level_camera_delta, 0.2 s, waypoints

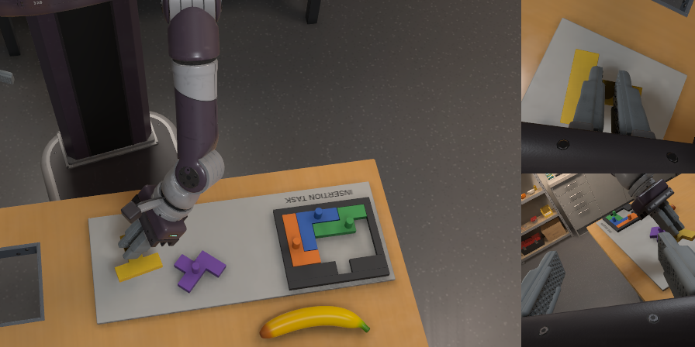R -373 1152 762, 98 14 -17, -20 18 -96, 94. L -151 1319 585, -53 81 -26, -42 1 91, 14. Camera 1414, 5 87 49, 100 -6 0

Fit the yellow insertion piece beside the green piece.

R500500500500500500500 L543490507501483501487
